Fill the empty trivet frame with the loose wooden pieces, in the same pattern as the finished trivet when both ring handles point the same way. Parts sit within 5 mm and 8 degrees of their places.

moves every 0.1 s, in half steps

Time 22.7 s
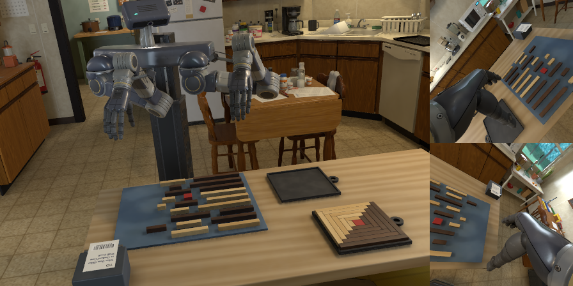C522 R415611559500600500481500402096t515488623i521606624m504606625r487607622l472604602e432614638 L510604564500600500519500598096t515512623i521394624m504394625r487393622l472396602e545604641

R497498503 L497498503
Rm500498500
Ri498500500m500481499r500489501l500498501
R500500503i496500500m500456485r500458494l502476507
Ri495500500m502444462r502436467l506446496 L500498503
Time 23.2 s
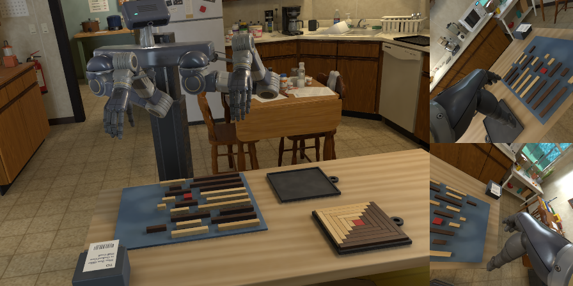C522 R415611559500600500481500402087t515488623i518605624m504574618r487579621l473590608e432614637 L510604564500600500519500598096t515512623i521394624m504394625r487393622l472396602e545604641

Rm502458456r503448447l507438468
Ri498500500m502481468r502475456l504461454
Rl502488462
R497498503m500498493
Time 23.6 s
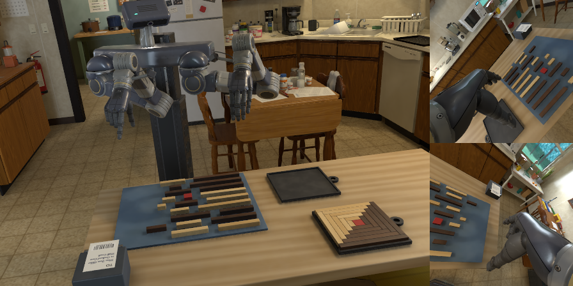C522 R415611559500600500481500402072t515488623i516605624m506544579r490539571l478539563e432614638 L510604564500600500519500598096t515512623i521394624m504394625r487393622l472396602e545604641

Rm500500495r500501495l501500494
Rr500500498l500500498 B500502503
Rr500500498l500500499 B500509510
Rr500500498 B499518519
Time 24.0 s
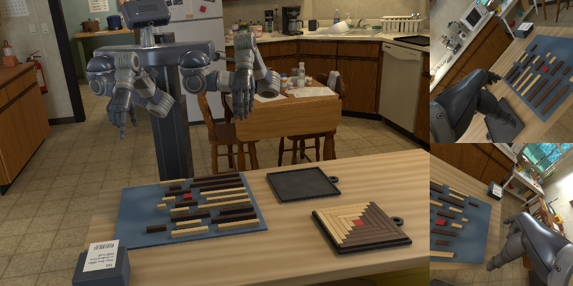C522 R419611558500600500483500402072t515488623i516605624m506544574r490539568l479539560e434614637 L514604566500600500517500598096t515512623i521394624m504394625r487393622l472396602e547604642

Rr500500498 B499526529
L508502503 B498533538
Rr500501499 B498540546
B497546552
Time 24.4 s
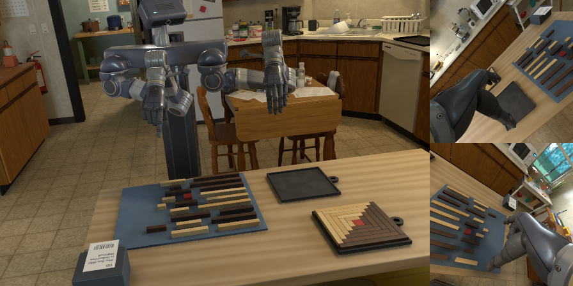C522 R451611557500600500495500400072t515488623i516605624m506544574r490540566l479539560e453614637 L545605576500600500505500600096t515512623i521394624m504394625r487393622l472396602e565604655

B496550557
B496553561
B496555563
B495556564
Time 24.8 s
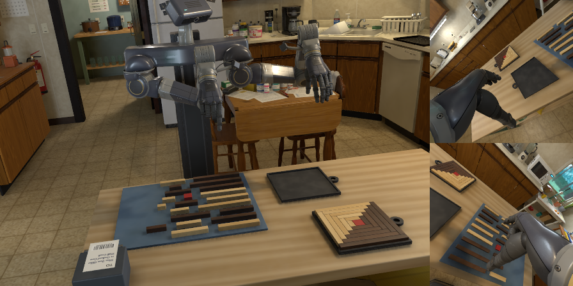C522 R499611562500600500514500401072t515488623i516605624m506544574r490540566l479539560e484614642 L587605599500600500486500599096t515512623i521394624m504394625r487393622l472396602e591604679

B495556563
B496553560
B497549556
B497545551
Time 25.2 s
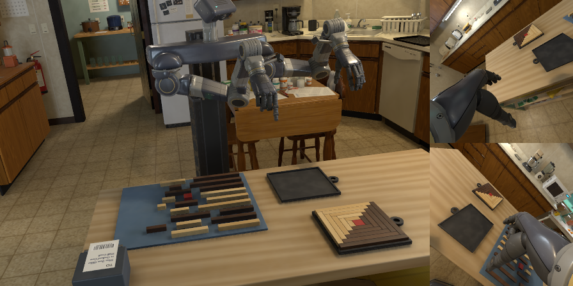C522 R542611576499600500532500405072t515488623i516605624m506544574r490540566l479539560e514614652 L622605629499600500468500595096t515512623i521394624m504394625r487393622l472396602e612604709

B497539544
B498532537
B499524528
B500516519
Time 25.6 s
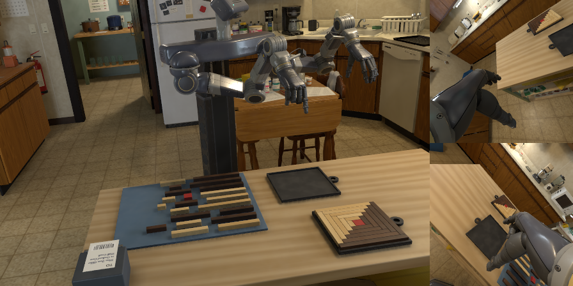C522 R564611587499600500541500409072t515488623i516605624m506544574r490540566l479539560e532614661 L638605647499600500459500591096t515512623i521394624m504394625r487393622l472396602e622603729

B500508509
hold
hold
hold
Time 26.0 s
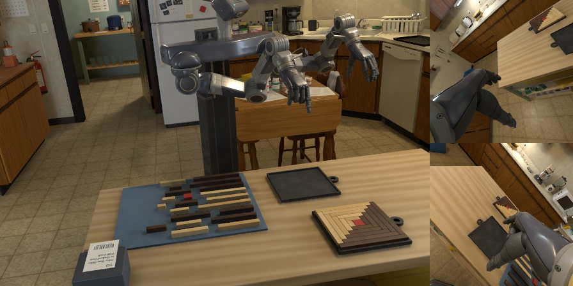C522 R567611588500600500542500409072t515488623i516605624m506544574r490540566l479539560e534614662 L640604649500600500458500591096t515512623i521394624m504394625r487393622l472396602e624603731

hold
hold
hold
hold
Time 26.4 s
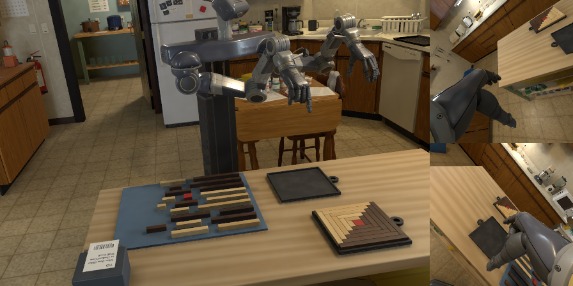C522 R567611589500600500543500409072t515488623i516605624m506544574r490540566l479539560e534614662 L641605650499600500458500591096t515512623i521394624m504394625r487393622l472396602e623604732

hold
R485500498t500505501i499495501
R470502495500502500500t500512501i499489501
R456512491500506500500i500488501
